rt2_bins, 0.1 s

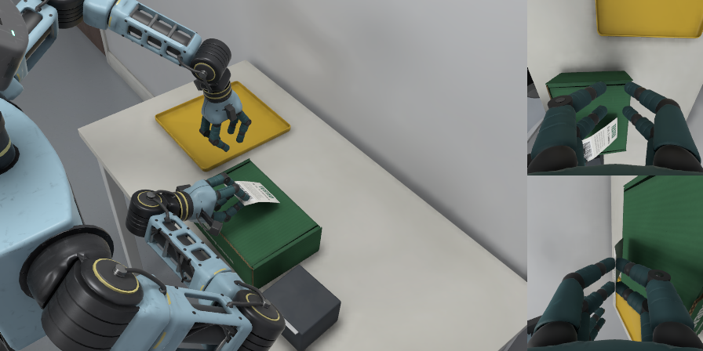R 455 27 156, 93 0 -38, -38 -1 -93, 0, tips 19 -6 130, 19 6 130, -19 6 130, -19 -6 130. L 527 168 178, 14 0 -99, 99 0 14, 22, tips 19 19 131, 19 -19 131, -19 -19 131, -19 18 131. Base. Camera 23 -629 1020, 42 56 -72, 80 -60 1

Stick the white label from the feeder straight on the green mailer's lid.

0 127 128 123 128 133 128 255 128 128 128 128 128 128 128 128 128 128 128 128 129 118 125 128 128 128 204 128 128 128 128 128 128 128 128 128 128 128 128 128 128 128
